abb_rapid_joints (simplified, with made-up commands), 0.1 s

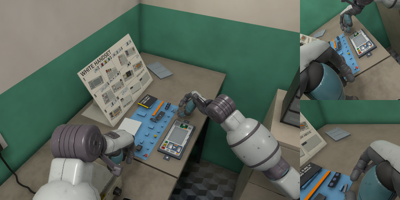R joints 19 26 28 115 10 -69 77, 626 -621 32, 65 14 -75, 22 -98 0, 11, tips 24 36 133, 26 81 135, 9 54 92. L joints 81 11 -52 98 70 -85 -20, 641 -189 154, 0 0 -100, -2 100 0, 30, tips 21 -33 153, 30 -83 155, 6 -83 154. Torso joints 464. Base. Camera 368 145 786, 35 -66 -66, -88 -47 0
T_ROB_R: MoveAbsJ [19.1,26.0,28.1,115.4,9.7,-69.4,77.3], v10, fine, tool0;
T_ROB_R: g_MoveTo 10.8;
T_ROB_R: Set_thumb [23.8,36.0,132.9];
T_ROB_R: Set_index [26.0,80.5,135.4];
T_ROB_R: Set_middle [9.0,53.9,92.3];
T_ROB_L: MoveAbsJ [81.3,10.9,-52.1,97.6,69.8,-85.0,-19.5], v10, fine, tool0;
T_ROB_L: g_MoveTo 30.2;
T_ROB_L: Set_thumb [21.0,-32.6,153.1];
T_ROB_L: Set_index [29.7,-83.2,154.6];
T_ROB_L: Set_middle [6.0,-83.3,154.0];
Set_torso [464.0];
Set_base [0.0,0.0,0.0];

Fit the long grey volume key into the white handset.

T_ROB_R: MoveAbsJ [20.1,25.1,28.2,113.7,7.9,-68.5,79.5], v150, fine, tool0;
T_ROB_R: g_MoveTo 11.5;
T_ROB_R: Set_thumb [23.9,35.9,132.9];
T_ROB_R: Set_index [26.1,81.2,135.3];
T_ROB_R: Set_middle [9.0,53.9,92.4];
T_ROB_L: Set_thumb [21.0,-32.7,152.6];
T_ROB_L: Set_index [29.7,-83.3,154.2];
T_ROB_L: Set_middle [6.0,-83.5,154.1];
